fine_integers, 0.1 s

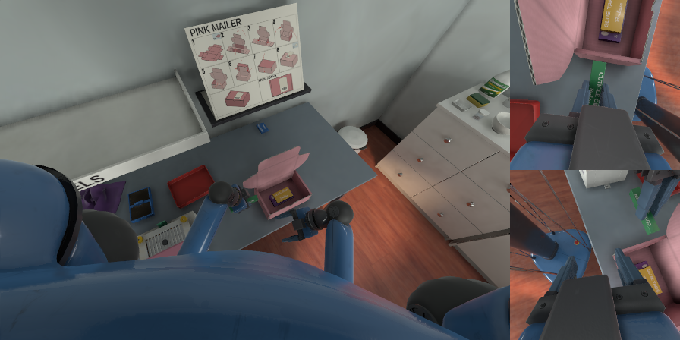R 275 -63 135, -14 65 -75, 89 42 20, 72. L 362 97 111, 27 -26 -93, -81 -58 -7, 23. Base. Head 10 60. Camera 94 12 856, 49 9 -87, 17 -98 0
27513,-6303,13500,-12886,-22084,-7165,7242,36153,9718,11083,26491,-13785,5499,2285,0,0,0,1744,10477

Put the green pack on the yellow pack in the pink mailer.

27575,-6328,13480,-12887,-22075,-7164,7242,38271,4399,13411,26328,-13779,5345,1947,1,-15,1,1728,10476
